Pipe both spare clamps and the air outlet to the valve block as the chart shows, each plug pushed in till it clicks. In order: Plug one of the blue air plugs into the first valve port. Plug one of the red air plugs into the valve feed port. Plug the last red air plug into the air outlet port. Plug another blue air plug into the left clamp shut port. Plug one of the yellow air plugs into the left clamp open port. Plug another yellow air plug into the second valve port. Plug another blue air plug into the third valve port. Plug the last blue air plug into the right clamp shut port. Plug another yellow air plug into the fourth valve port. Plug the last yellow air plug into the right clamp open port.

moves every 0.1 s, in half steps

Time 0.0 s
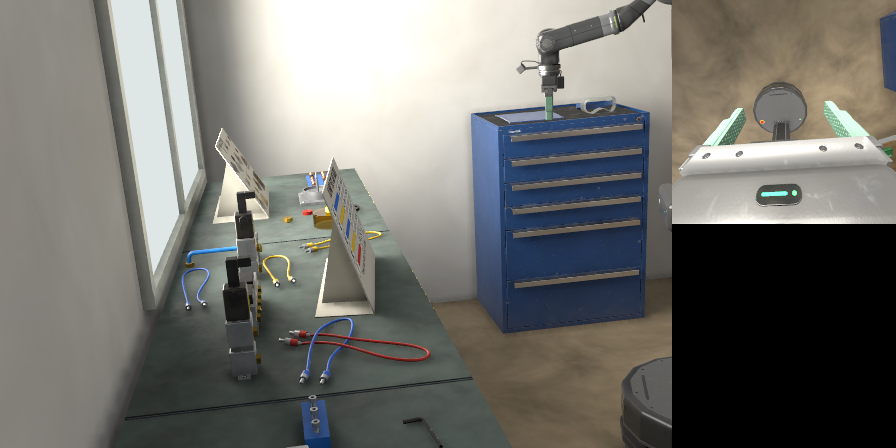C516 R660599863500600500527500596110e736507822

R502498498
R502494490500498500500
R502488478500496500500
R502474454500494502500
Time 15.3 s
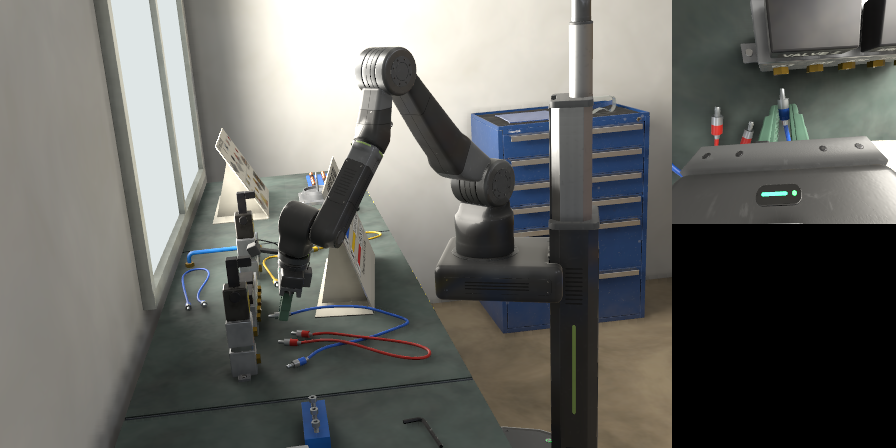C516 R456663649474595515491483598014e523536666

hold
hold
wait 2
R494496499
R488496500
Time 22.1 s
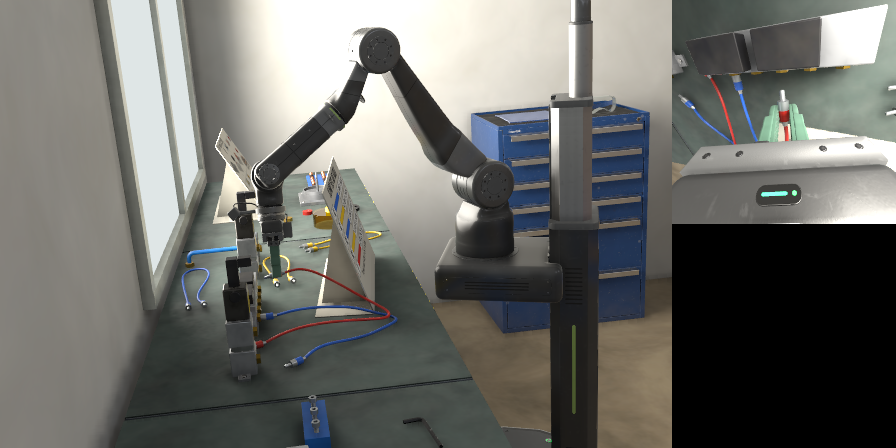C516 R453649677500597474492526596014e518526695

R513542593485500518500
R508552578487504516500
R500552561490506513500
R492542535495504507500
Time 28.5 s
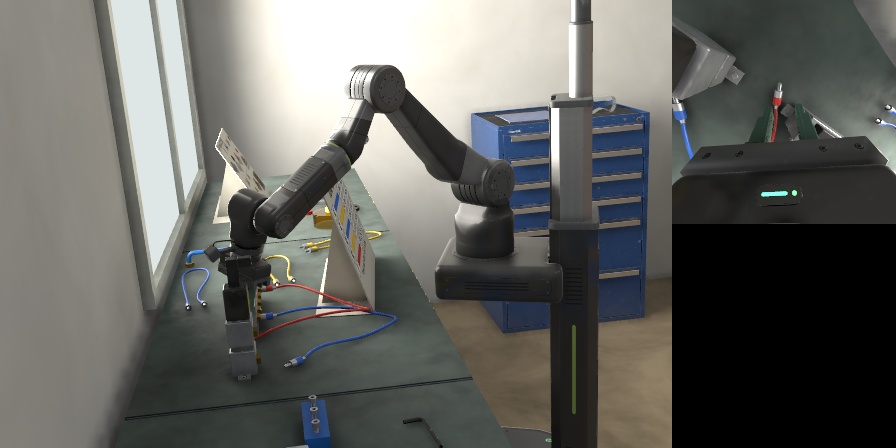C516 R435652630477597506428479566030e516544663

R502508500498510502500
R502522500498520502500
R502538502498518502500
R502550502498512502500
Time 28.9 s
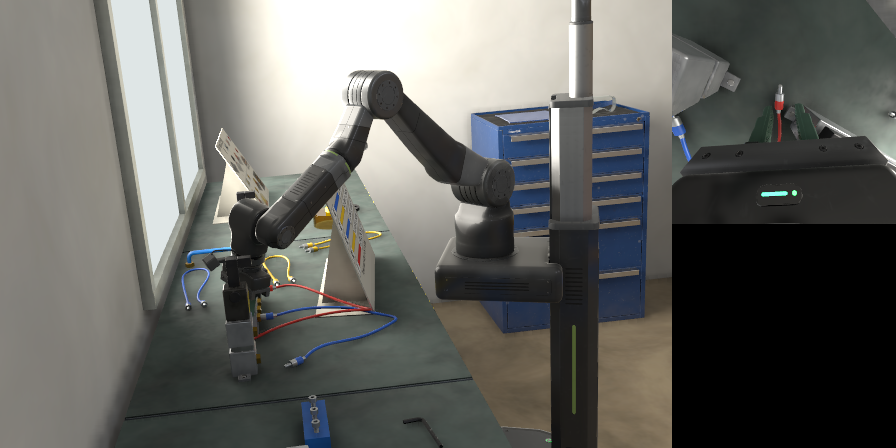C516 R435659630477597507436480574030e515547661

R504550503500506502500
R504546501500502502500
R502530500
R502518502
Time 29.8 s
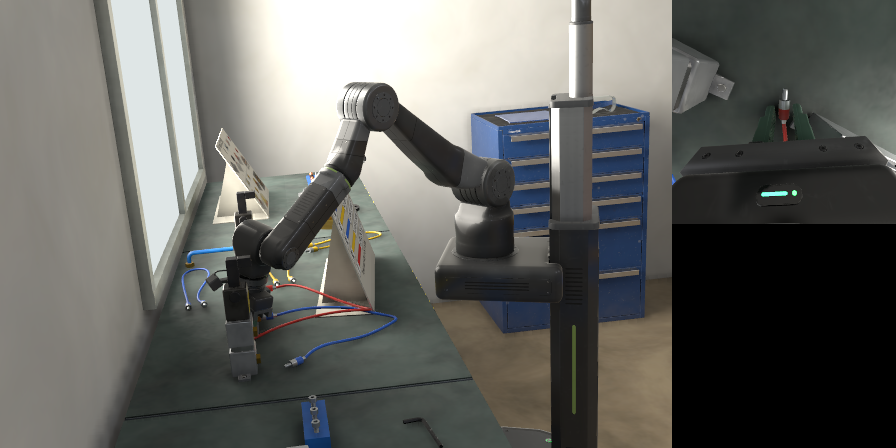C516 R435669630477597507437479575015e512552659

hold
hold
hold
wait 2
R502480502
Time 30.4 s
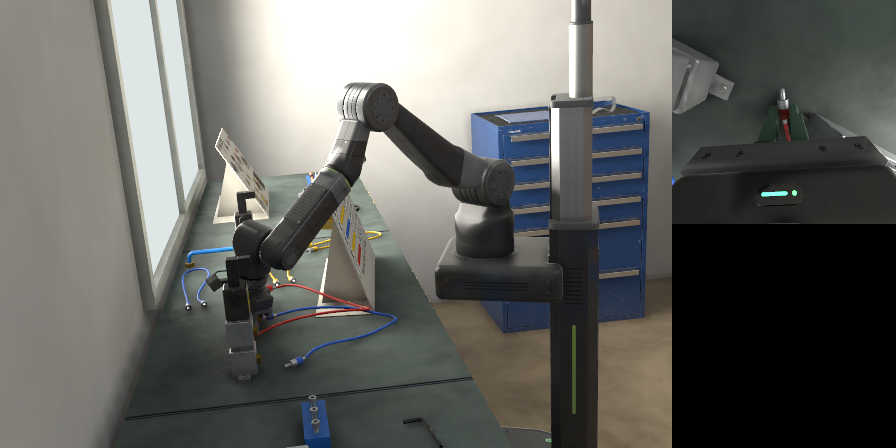C516 R435668630477597507437479575014e512552658

R502460502500502500500
R505428509498504498500
R505402517498506498500
R504388527498508498500
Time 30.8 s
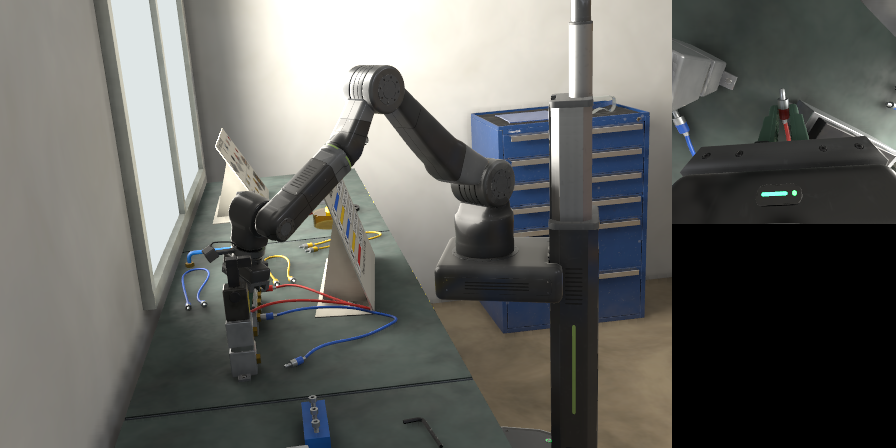C516 R436654632478597507439480577014e516544663

R504390537498510498500
R504394549499510496500
R505398559499512496500
R503406569499512496500
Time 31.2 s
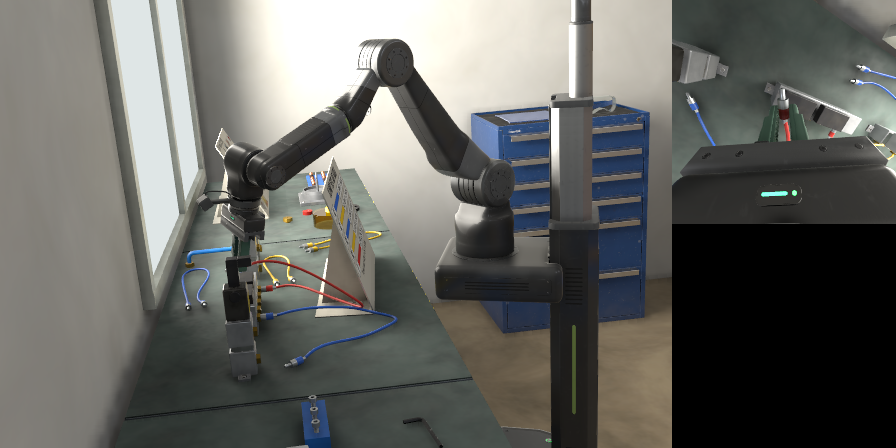C516 R436628644481598507446483583014e522532673

R501416579499512496500
R502426589499512496500
R501434597498512498500
R500444603498512498500
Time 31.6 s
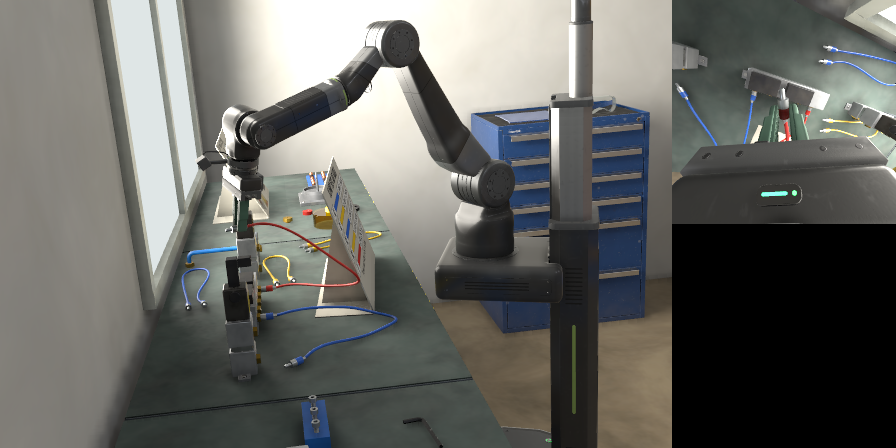C516 R436613664484598507454486588014e527523686

R501454608498510498500
R500462611498510498500
R502466614498510498500
R500474613498510498500
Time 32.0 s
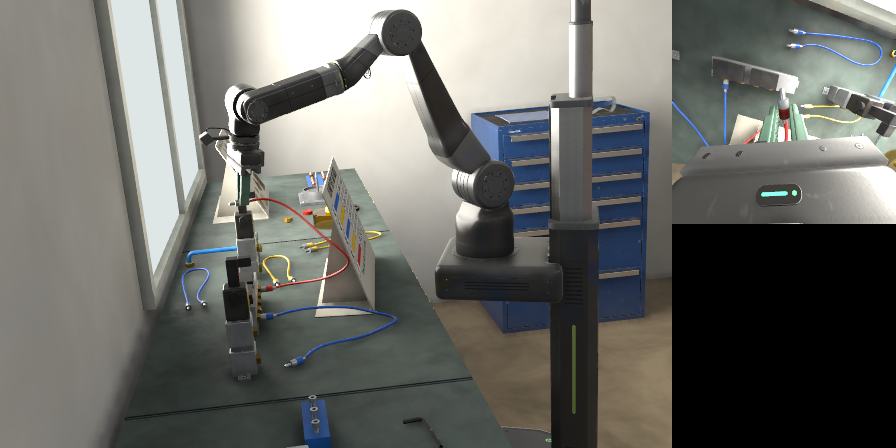C516 R436605688486599506460489591014e530518698

R500480615498510498500
R502484616498510498500
R504488616498510498500
R503496618498510498500
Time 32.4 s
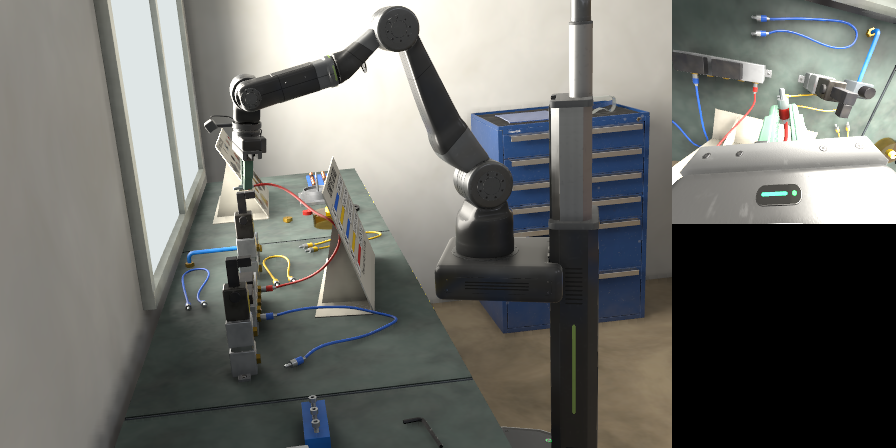C516 R436603714488599505468492594014e531516708

R503502618498510498500
R506508616498510500500
R506516614498510500500
R508524613498510498500
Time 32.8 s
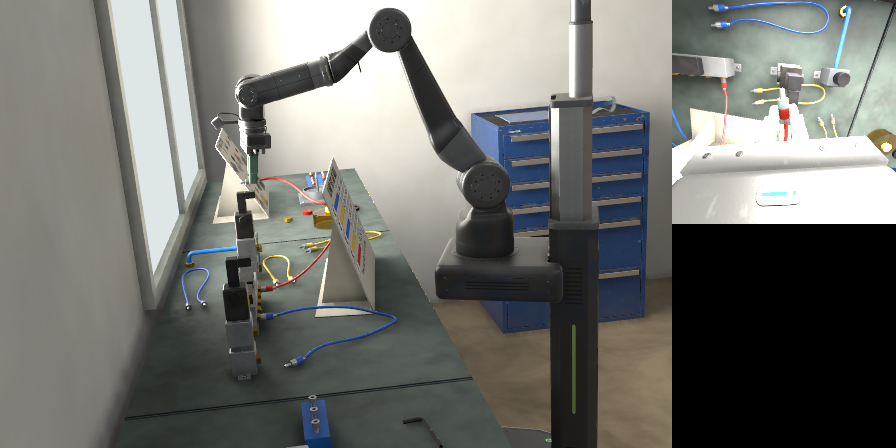C516 R437606739489599503475494597014e529516718

R511534609498510498500
R514546603498508500500
R517558596498508500500
R521570586498510500500
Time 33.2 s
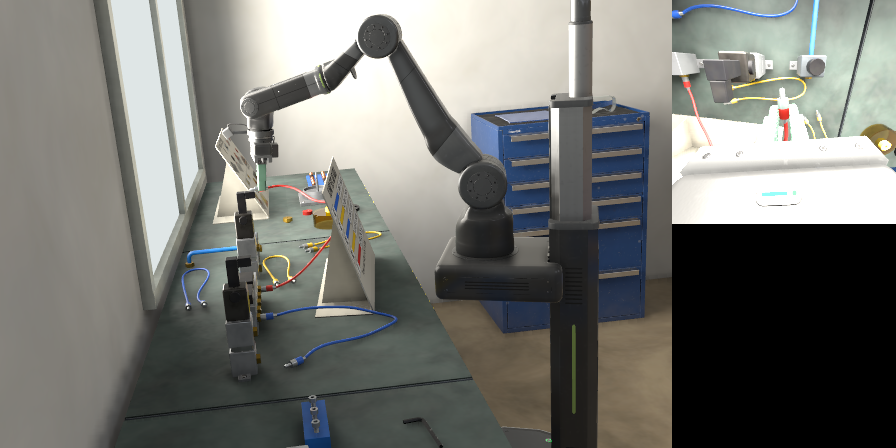C516 R439617762491600502482496598014e524520728

R522582575498508500500
R522592562498508500500
R524600550498508498500
R522604538498506498500
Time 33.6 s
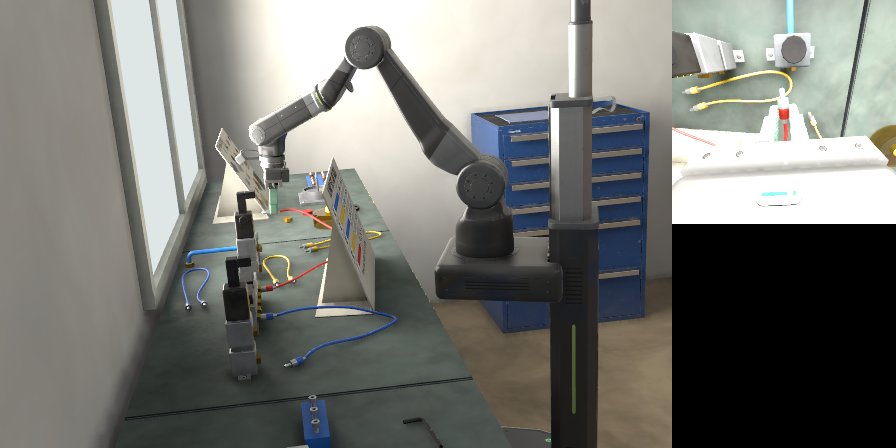C516 R444639775492600500488499599014e517526736

R520606527498506500500
R511600518
R503586509500502500500
R496558501500502500500
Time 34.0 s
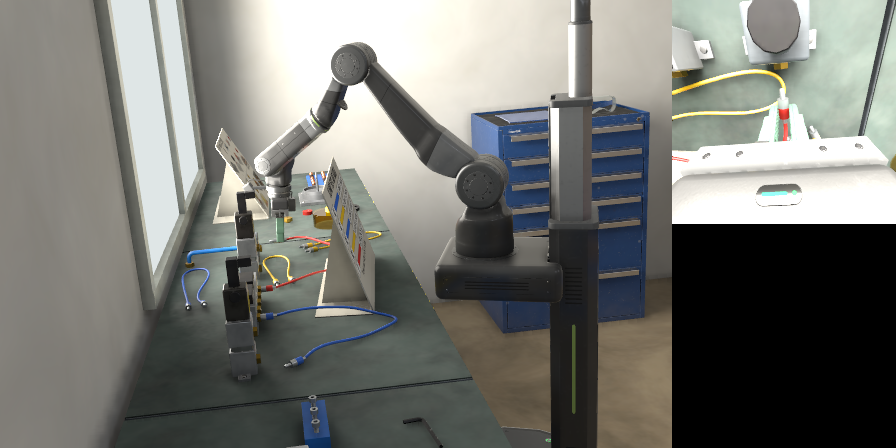C516 R446660778493600499491500600014e507536742

R492532499
R494512499
R498502500
hold
hold
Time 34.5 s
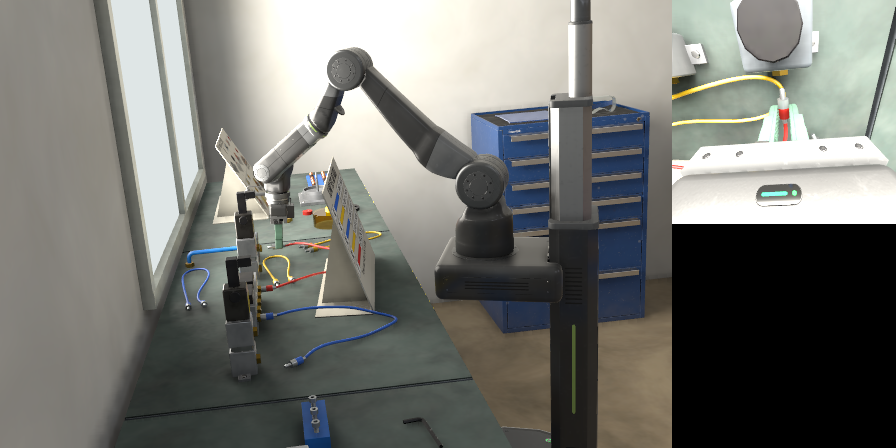C516 R444663779492600499491500600014e505539743

R494498499
R488496498
R486498498
R486498498
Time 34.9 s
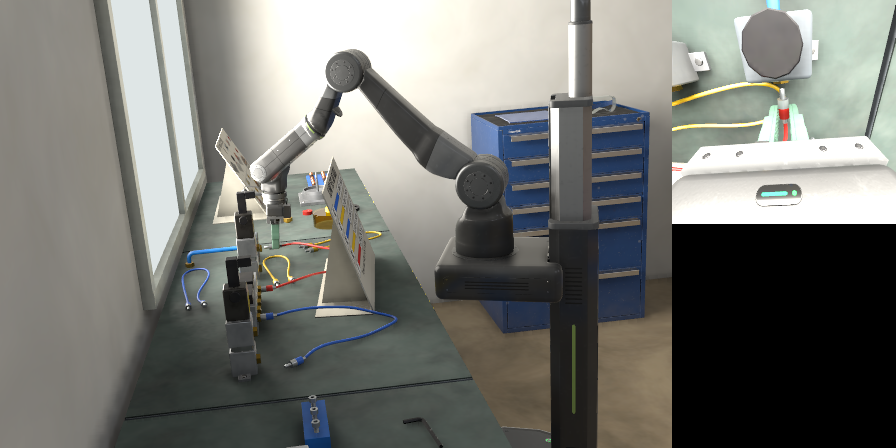C516 R442662778492600499491500600014e504540743

R484498497
R484498497
R484498499
R480498499
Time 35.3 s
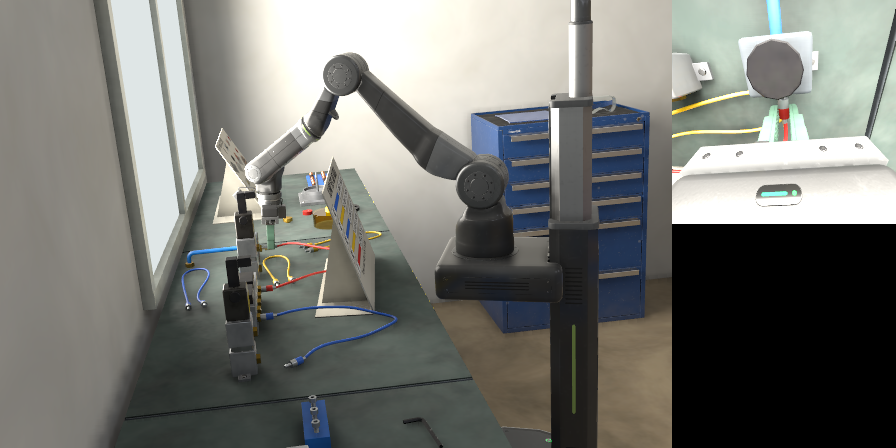C516 R438662778493600499491500600014e502542743

R478498498
R476498498
R478498499
hold
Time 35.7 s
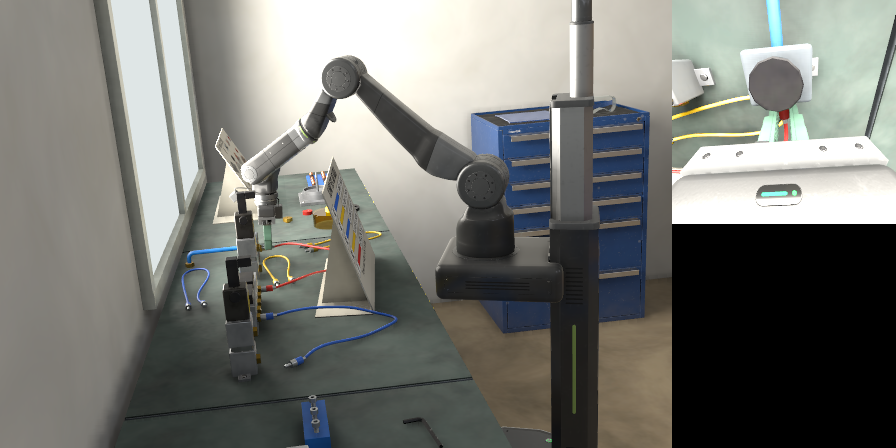C516 R437662778494600499491500600014e500544742

hold
R494498499
R502498500499500504512
R504498501
hold
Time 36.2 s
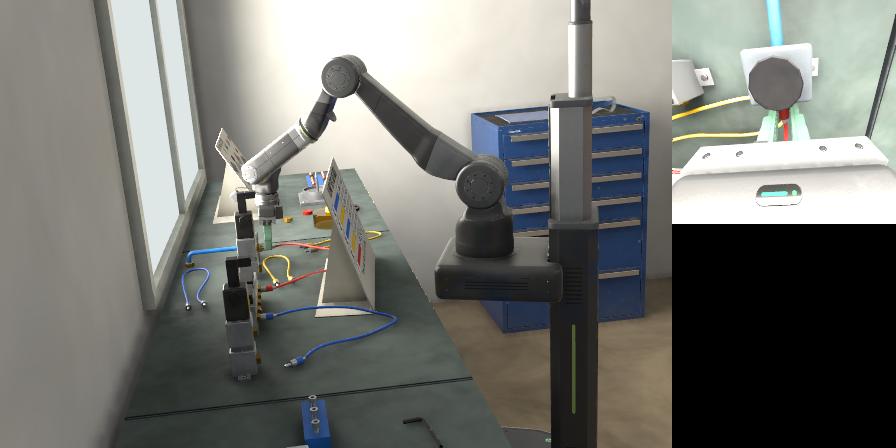C516 R437663778493600499491501600026e501543743

hold
R504494499
R511484498
R518470491502498502500
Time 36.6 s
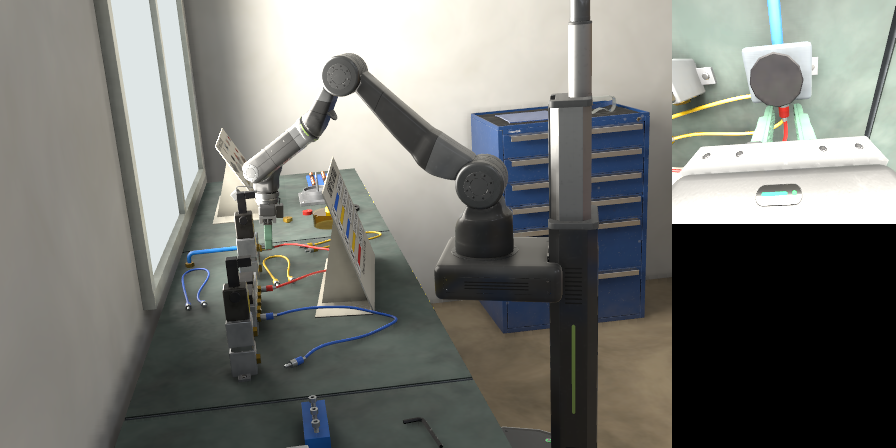C516 R438661778493600499491501600026e502541742

R535456471502492502500
R549450445500486502504
R553458421500482502500
R545470408500480502500
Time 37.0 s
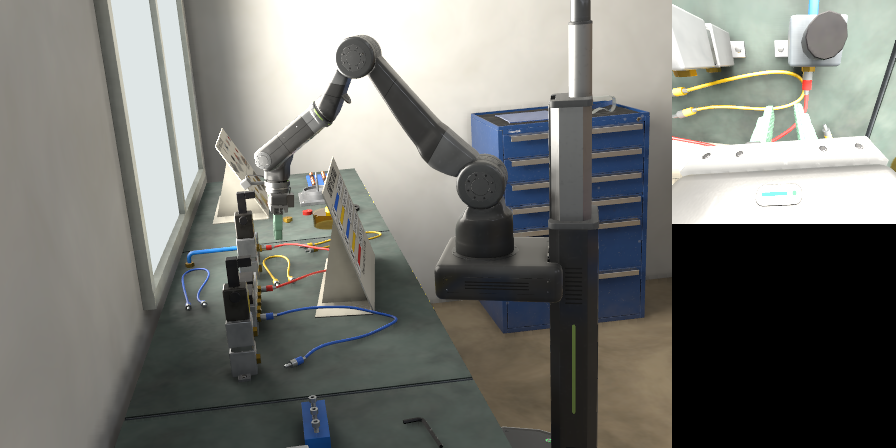C516 R447652767491600499482500598030e512530735

R536478400500478502500
R527484395497478504500
R519486392497478504500
R512486390498480502500
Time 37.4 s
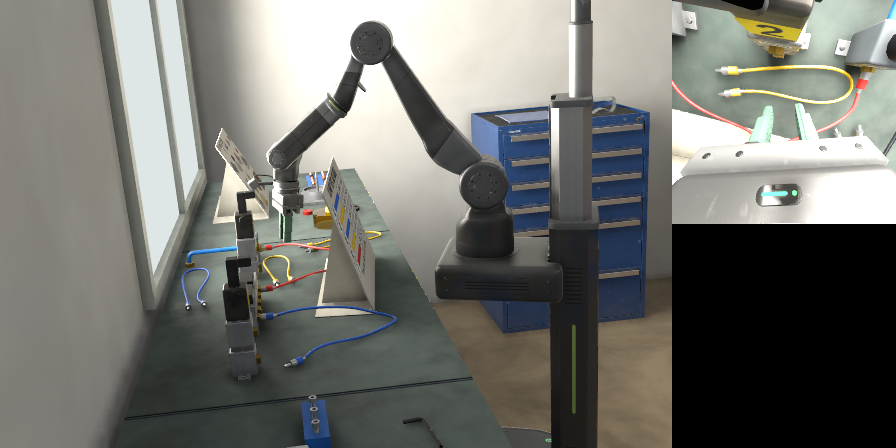C516 R453648744489599496466499594030e519522724

R504486389498482502500
R497488390495482503500
R491488389495484503500
R489486389495484503500
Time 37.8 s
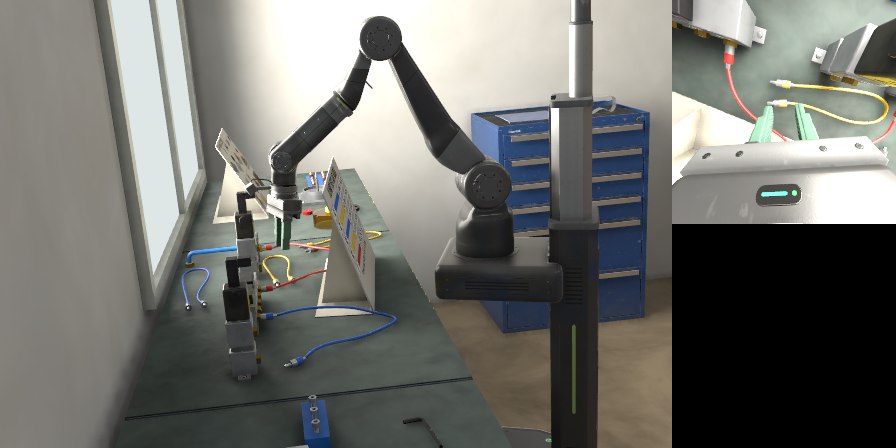C516 R452646722488599493454500589030e522520712

R487486389495484503500
R487488389495486503500
R487490389495488503500
R490490387495488503500
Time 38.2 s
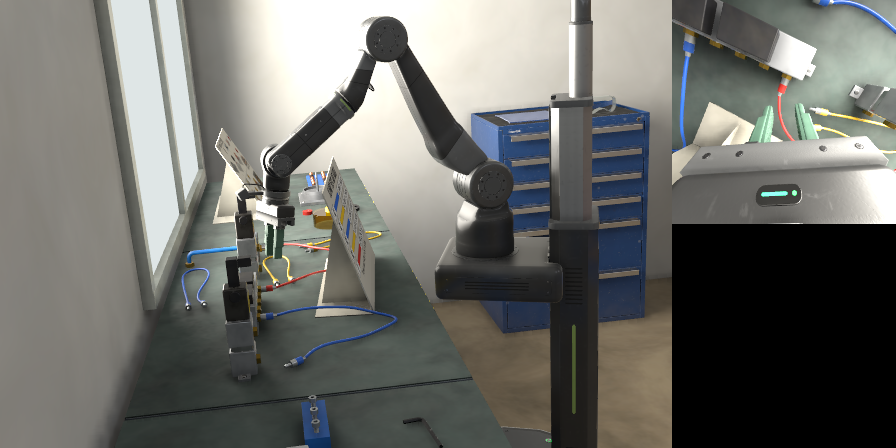C516 R448643694486598489444501583030e523521702

R492492387495488503500
R494492388495490503500
R498494388495490503500
R504498387495490505500
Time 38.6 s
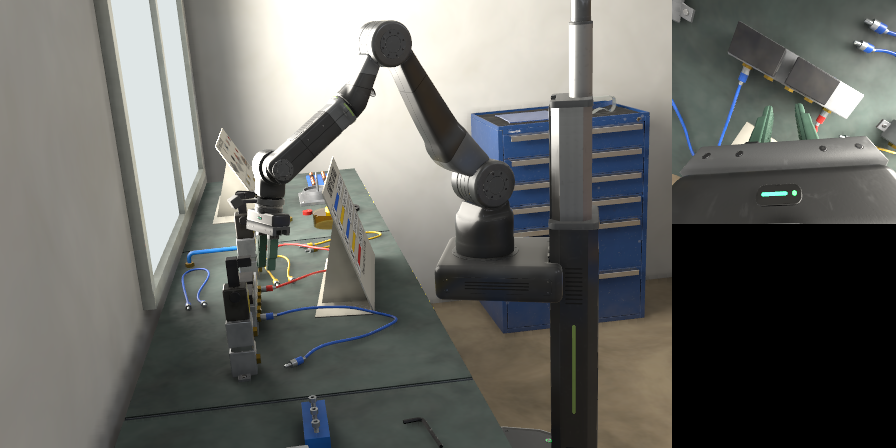C516 R447642672485598486438502578030e524523691

R510500388495492505500
R516502387495494503500
R522506390495494505500
R528510391495496505500
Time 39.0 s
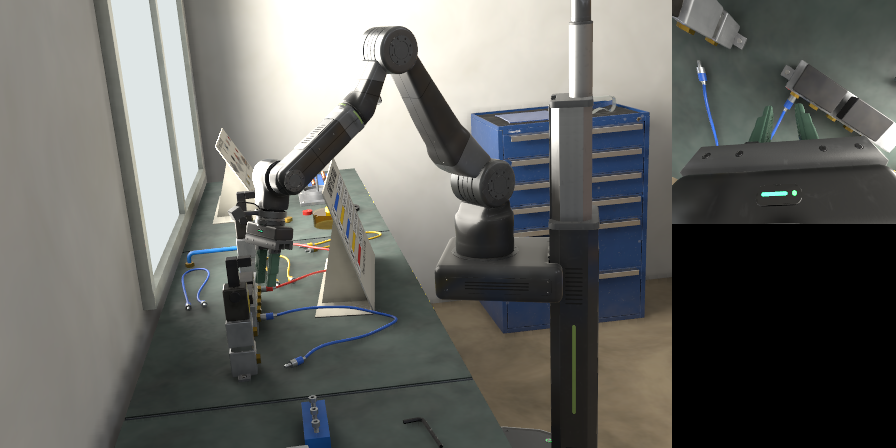C516 R449643643483597482433502574030e526526680

R536512392495496505500
R539514395495496505500
R543516397497498506500
R544520400497500506500
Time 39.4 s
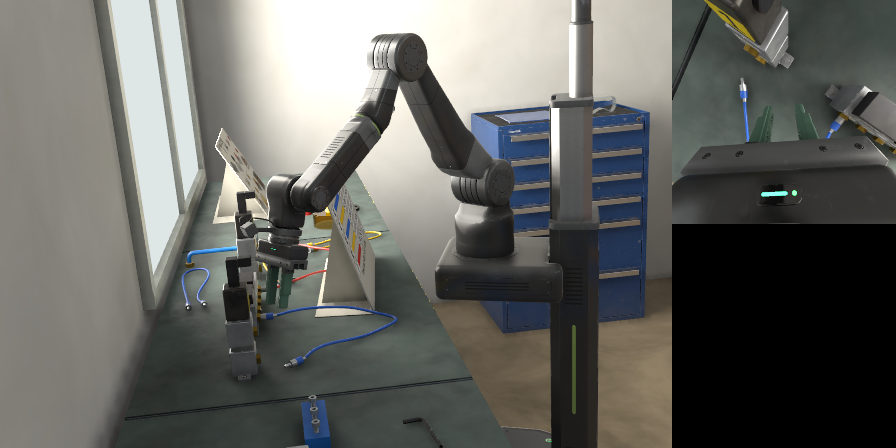C516 R457647619479596480431501573030e530530668

R545522412495500505500
R540522429
R528520454498500502500
R516516474
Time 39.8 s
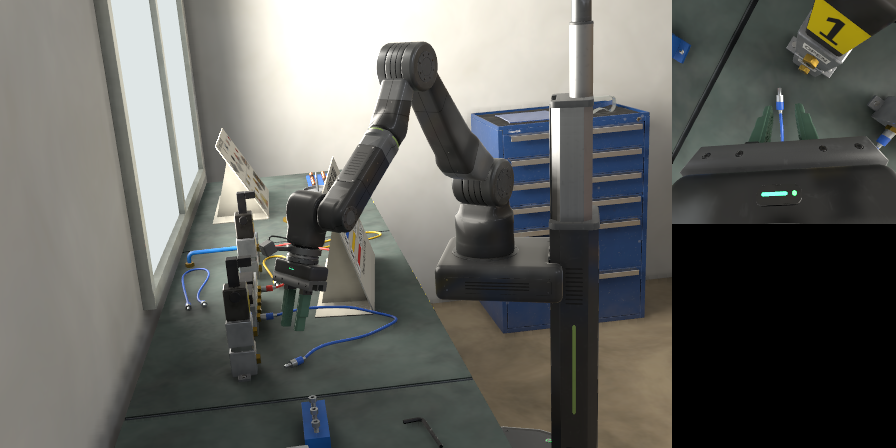C516 R465652603477595478432500573030e533534658

R508506491
hold
R502498502500500502500
hold
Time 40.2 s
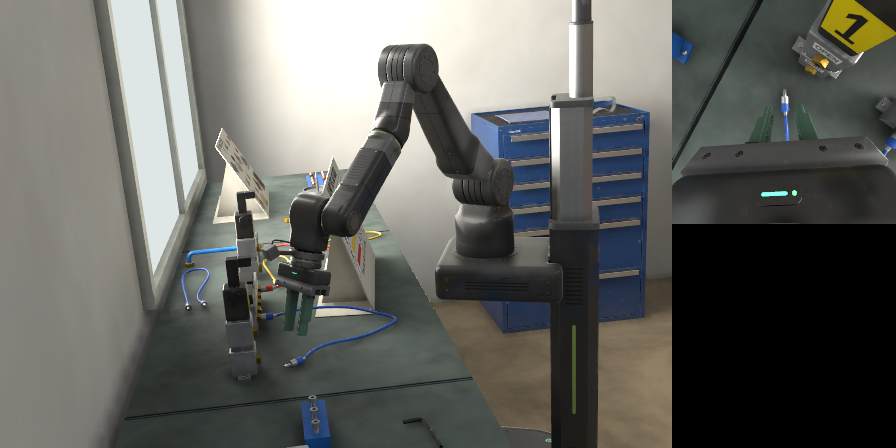C516 R466653602476595478432500573030e534535657

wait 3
R500498502
hold
R500500502
hold
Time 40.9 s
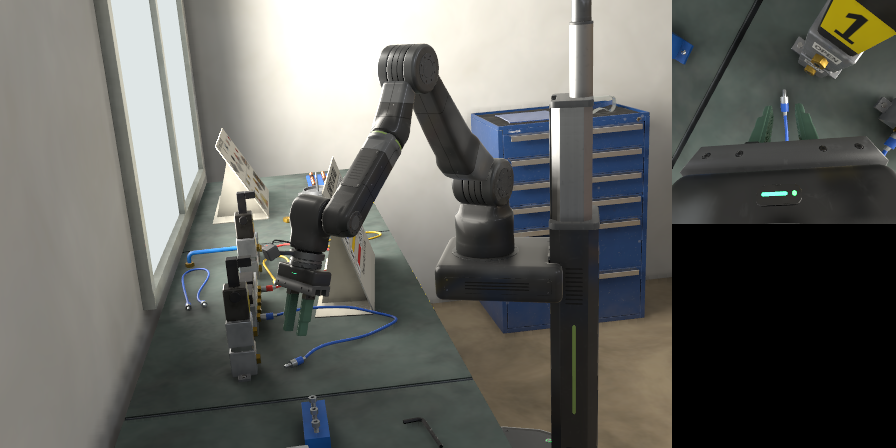C516 R466653602476594478432500573030e534535657

hold
hold
R500510502500504498500
R500526502503508496500
R500542502502508498500
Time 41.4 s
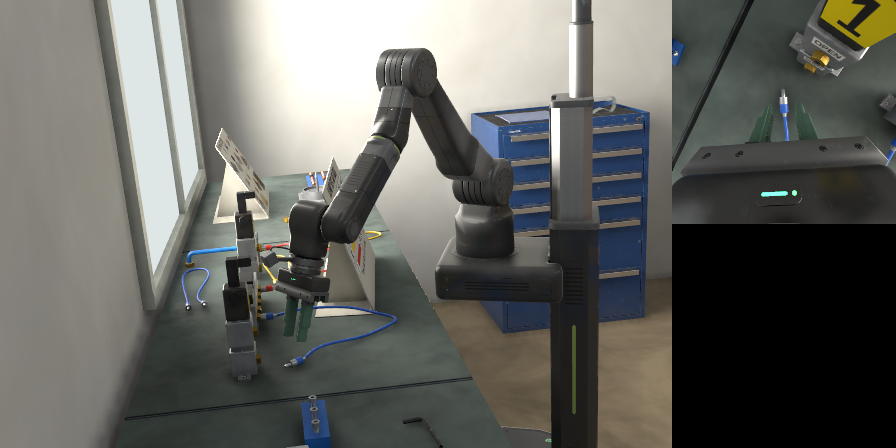C516 R466657602477595480434500575030e532537656

R502550502500506498500
R502548502
R500542502
R502530502
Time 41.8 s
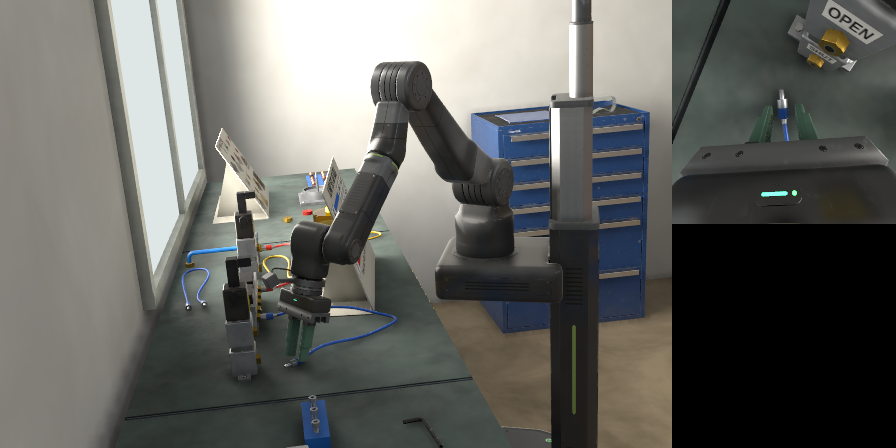C516 R466668602477595480436501577030e529543652

R502518502
R502506502
hold
hold
R502498500500500500470
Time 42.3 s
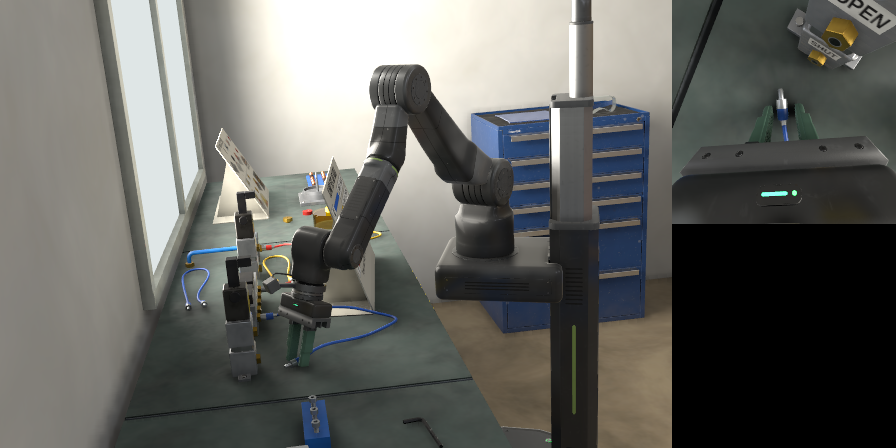C516 R466669602477595480436501577030e528544651

hold
hold
hold
hold
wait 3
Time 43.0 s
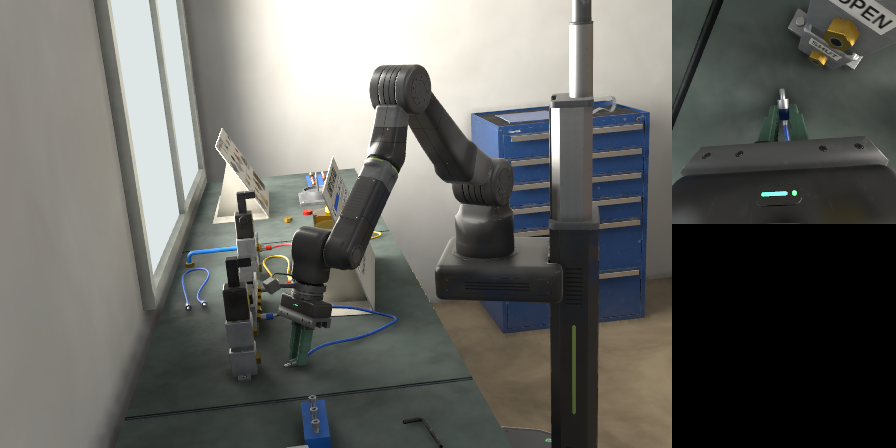C516 R466669602477595480436501577014e528544651

R500484502
R500468502500504500500
R502448502500514500500
R502440500500524502500
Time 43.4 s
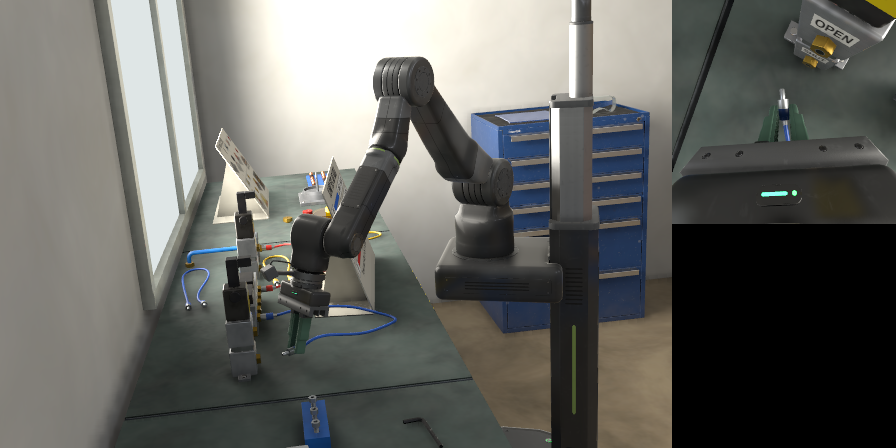C516 R466661602476595482442501581014e531541653

R500460502502536502500
R500486502502546500500
R498502500500550500500
R498508502498548500500
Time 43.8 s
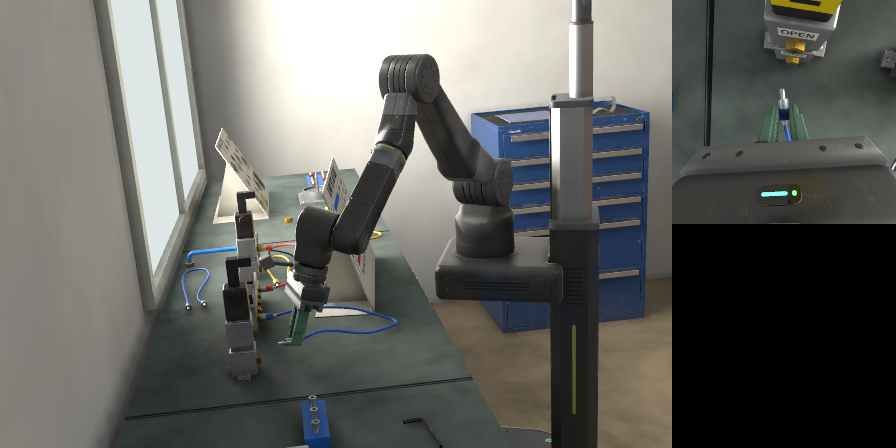C516 R465658602471595492473500596014e533539652

R488522502500540500500
R476532500500530500500
R476532500500516500500
R482520501
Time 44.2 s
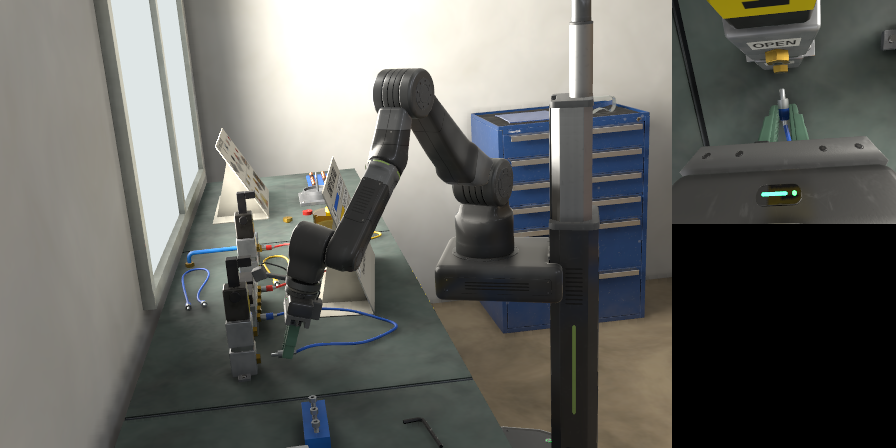C516 R461665602470595498491500600014e530546648

R492508501
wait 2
R502498502
hold
R498498502
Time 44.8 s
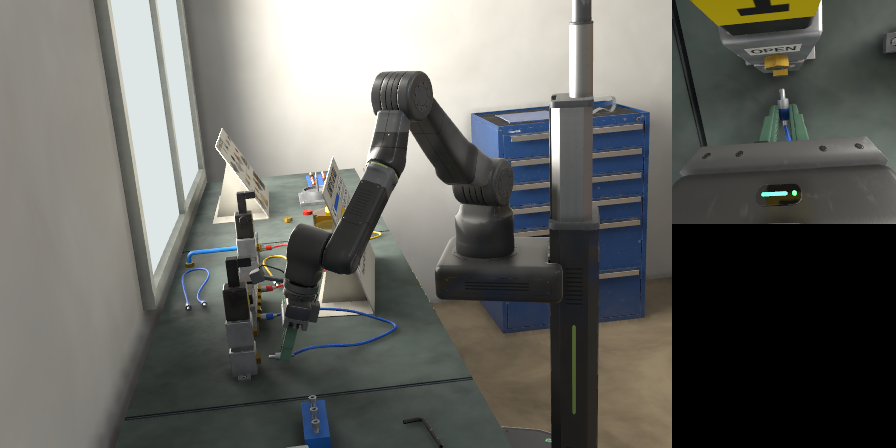C516 R460666602470595497490500600014e529547647

R492496501
R488496500
R486498500
R484498499
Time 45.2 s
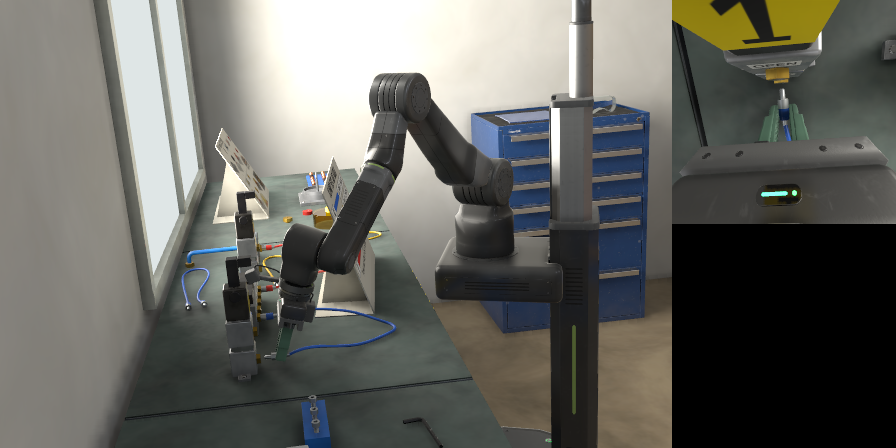C516 R457665601470595497490500600014e528548647

R484498499
R482498499
R482498499
R480496499
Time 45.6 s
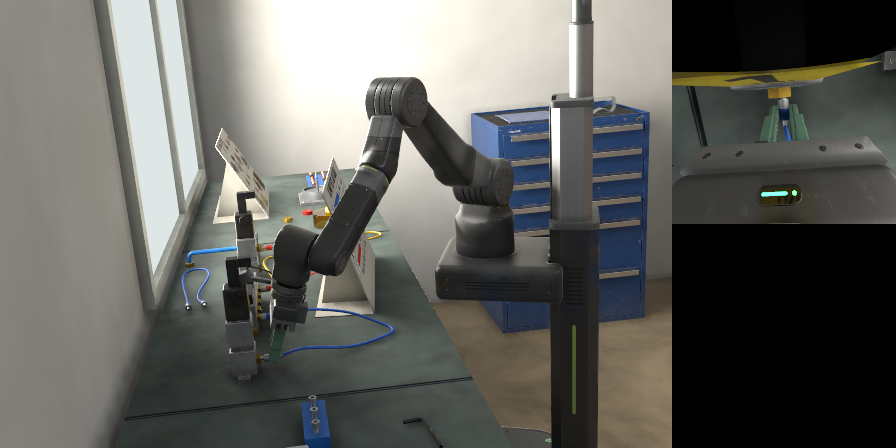C516 R454665601471596498490500600014e526550647

R478498498
R476498498
hold
hold
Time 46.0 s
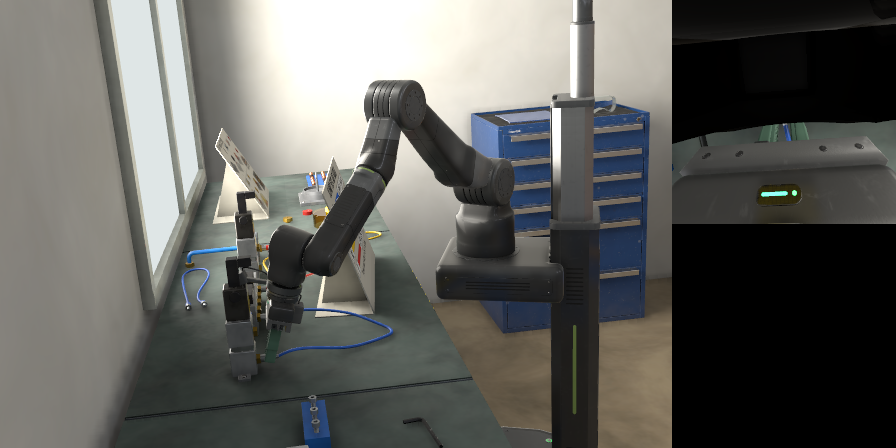C516 R452665601471596498491499600014e524551647

R494498499
R500498500497500504512
R502498500
hold
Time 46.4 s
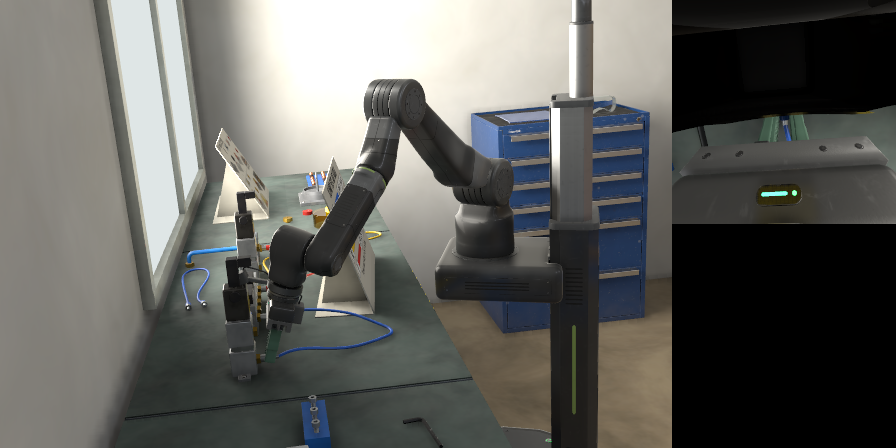C516 R452665601470596497491500600014e525551647

hold
R500496502
hold
R504496503
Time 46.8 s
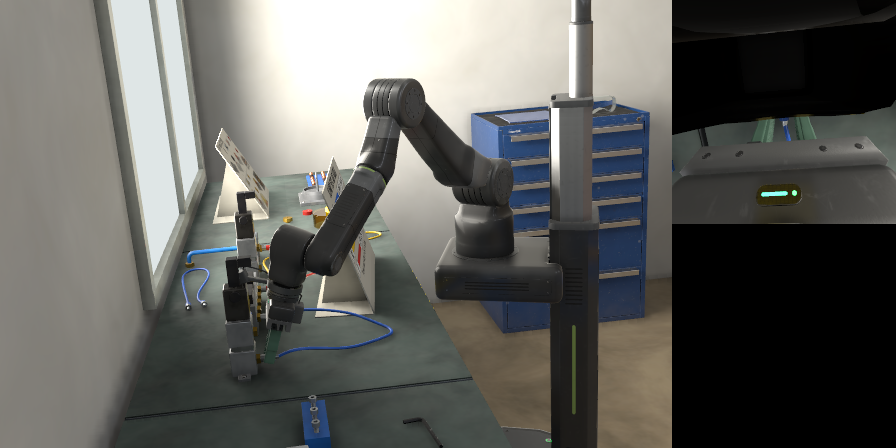C516 R452665601470595497491500600026e525550647

R507484505
R511468510500496498500
R514452529499484496500
R512444551499474496504
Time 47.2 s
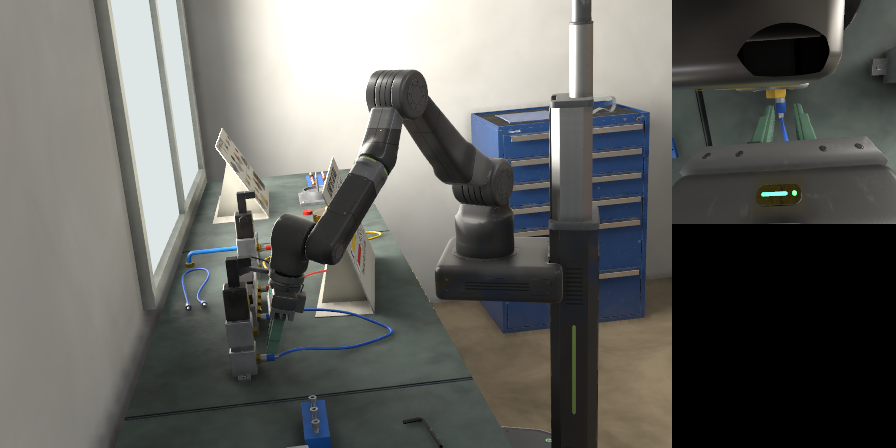C516 R454659604472596495485501599026e527545651

R503452569499466496500
R496466578499460494500
R491476584499458494500
R492480588501460494500
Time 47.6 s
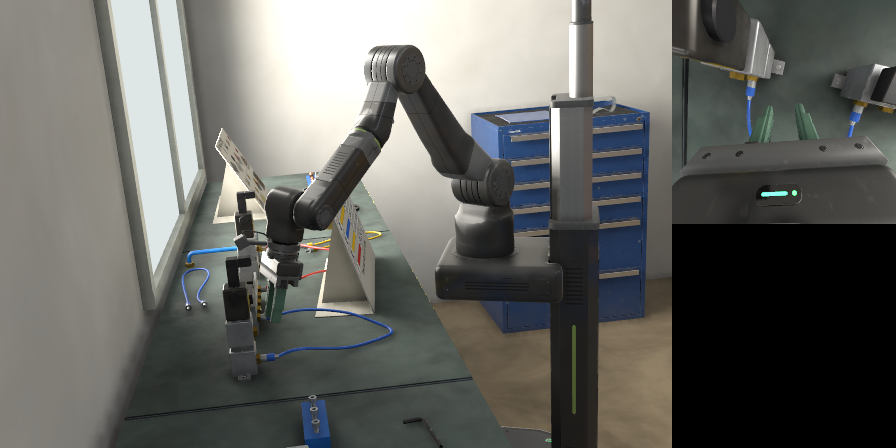C516 R454651620478597487458503591030e527534665

R494484590503460494500
R496486590503460496500
R497486593500462498500
R499486595500464500500
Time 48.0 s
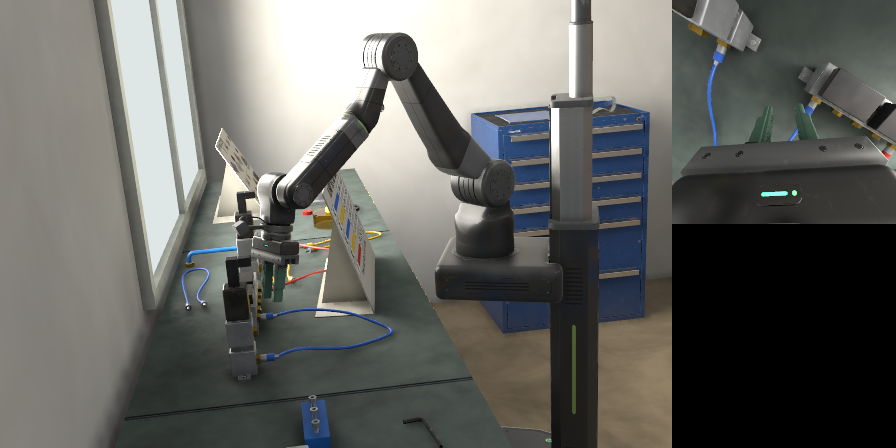C516 R452648640485597482433504574030e525528677

R501488597502464500500
R503490598502464500500
R505490598500464500500
R507492598500464502500
